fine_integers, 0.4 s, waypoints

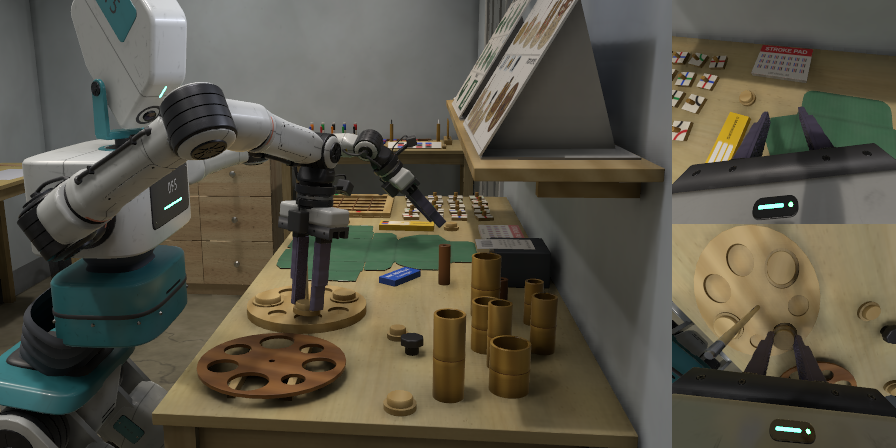R 405 -84 47, -8 -9 -99, 76 -65 0, 37. L 645 526 54, 63 21 -75, 32 -95 0, 53. Base. Camera 579 -1248 458, -10 97 -23, 99 10 -2
40485,-8435,4696,28001,12995,-1794,3747,64457,52617,5445,-27987,-4604,-10682,5343,0,0,0

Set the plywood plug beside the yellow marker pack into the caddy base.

40500,-8438,4713,28004,12996,-1800,2660,67088,62168,5463,-26372,-7079,-10988,5343,-2,0,0
